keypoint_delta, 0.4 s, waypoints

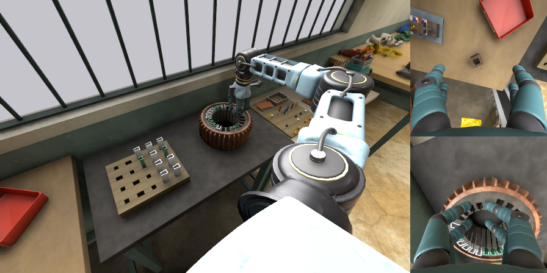R 141 462 613, -3 100 9, 31 9 -95, 23, tips 19 -20 131, 19 19 131, -19 20 131, -19 -20 131. L -539 300 -2, 0 100 0, 66 0 75, 112, tips 19 66 131, 19 -66 131, -19 -66 131, -19 66 131. Base. Head -49 46. Camera 588, 0 72 69, 100 0 0

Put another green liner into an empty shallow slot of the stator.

R498483499499499504502500496t500501500i500501500m500500500r500500500 L500500500500500501500500501 B500500500 E501500
